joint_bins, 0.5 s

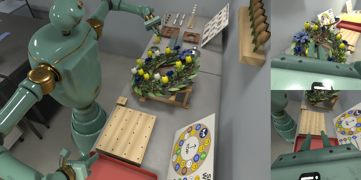R joints 81 91 -79 87 -65 101 -150, 390 -436 254, 13 81 -57, 91 13 39, 34. L joints 81 106 -82 105 -30 55 -116, 423 442 309, 66 -68 -31, -75 -59 -31, 11. Torso joints 363. Base. Camera 661 -641 971, -24 62 -75, 94 34 -1

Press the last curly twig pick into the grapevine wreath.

128 128 128 128 128 128 128 78 126 111 88 87 152 144 62 15 128 128 128 128
